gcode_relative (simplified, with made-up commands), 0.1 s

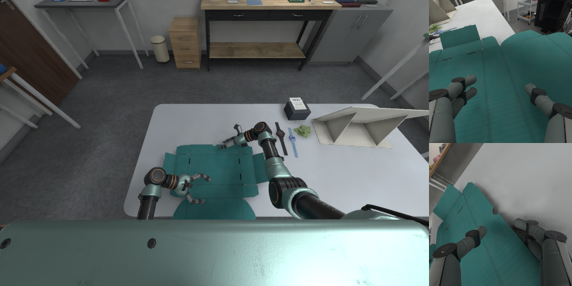R 557 -55 38, 6 77 -64, 70 -48 -52, 45, tips 0 -32 146, 12 30 147, -12 31 147. L 298 45 55, -5 -80 -60, -94 24 -24, 80, tips 0 50 145, 12 -47 147, -12 -48 147. Base. Head 0 57. Camera 122 0 741, 54 0 -84, 0 -100 0

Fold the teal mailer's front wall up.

T1 G91 G1 X0.0 Y0.0 Z0.0 A0.0 B0.0 C0.0 S45.0
T2 G91 G1 X20.4 Y-5.1 Z-1.7 A0.1 B1.7 C2.1 S80.4
